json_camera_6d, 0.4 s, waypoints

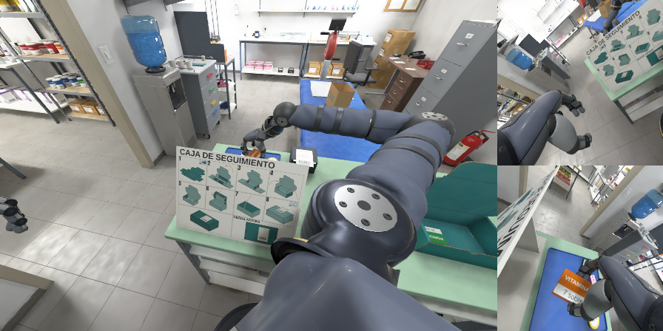R 19 -36 668, 2 74 67, -81 -38 45, 49, tips 15 13 124, 24 77 125, 7 77 125, -9 41 58, -21 40 52. L -404 122 269, 0 72 70, -17 69 -71, 42, tips 15 -18 124, 24 -75 125, 7 -75 125, -10 -41 66, -21 -39 60. Base. Head -50 44. Camera 606, 0 -72 -70
{"right": {"position": [0.019, -0.036, 0.668], "rotation": [-0.589, 0.555, -0.588, -0.808, -0.382, 0.449], "gripper": 0.049, "thumb": [0.015, 0.013, 0.124], "index": [0.024, 0.077, 0.125], "middle": [0.007, 0.077, 0.125], "ring": [-0.009, 0.041, 0.058], "little": [-0.021, 0.040, 0.052]}, "left": {"position": [-0.404, 0.122, 0.269], "rotation": [0.985, 0.123, -0.121, -0.173, 0.686, -0.707], "gripper": 0.042, "thumb": [0.015, -0.018, 0.124], "index": [0.024, -0.075, 0.125], "middle": [0.007, -0.075, 0.125], "ring": [-0.010, -0.041, 0.066], "little": [-0.021, -0.039, 0.060]}, "base": [0.000, 0.000, 0.000], "head": [-0.871, 0.769]}

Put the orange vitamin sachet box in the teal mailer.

{"right": {"position": [0.025, -0.035, 0.658], "rotation": [-0.538, 0.582, -0.609, -0.842, -0.342, 0.417], "gripper": 0.034, "thumb": [0.017, 0.035, 0.120], "index": [0.023, 0.067, 0.123], "middle": [0.006, 0.066, 0.122], "ring": [-0.010, 0.042, 0.057], "little": [-0.022, 0.042, 0.051]}, "left": {"position": [-0.405, 0.122, 0.270], "rotation": [0.985, 0.122, -0.121, -0.172, 0.686, -0.707], "gripper": 0.042, "thumb": [0.015, -0.018, 0.125], "index": [0.024, -0.075, 0.125], "middle": [0.007, -0.075, 0.126], "ring": [-0.010, -0.041, 0.066], "little": [-0.022, -0.039, 0.059]}, "base": [0.000, 0.000, 0.000], "head": [-0.870, 0.769]}
